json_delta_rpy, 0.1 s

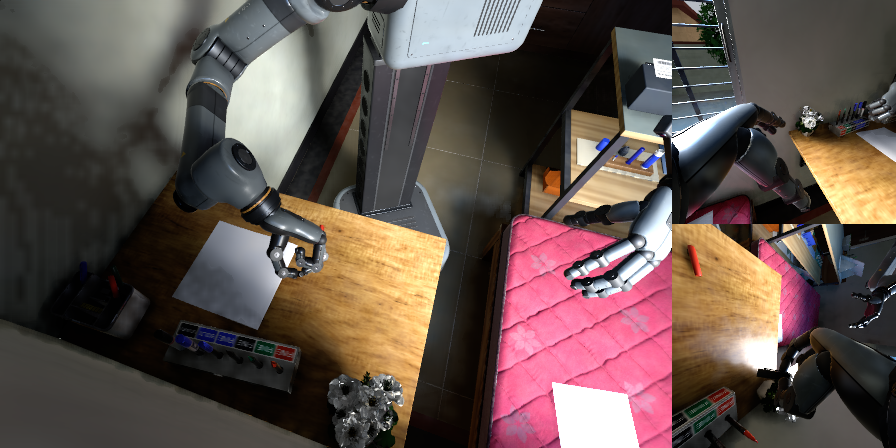R 444 -372 181, 66 -14 -74, -1 98 -20, 1, tips 17 33 108, 25 56 109, 6 44 66, -13 42 58. L 522 45 265, -21 -60 -77, -83 52 -18, 96, tips 17 13 122, 29 -106 123, 6 -107 125, -18 -107 121. Base. Camera 686 -356 754, -50 10 -86, 21 98 -1

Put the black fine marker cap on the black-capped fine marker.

{"right": {"position": {"x": 6.3, "y": -11.5, "z": 4.0}, "rotation": {"roll": 0.3, "pitch": -3.2, "yaw": -2.5}}}
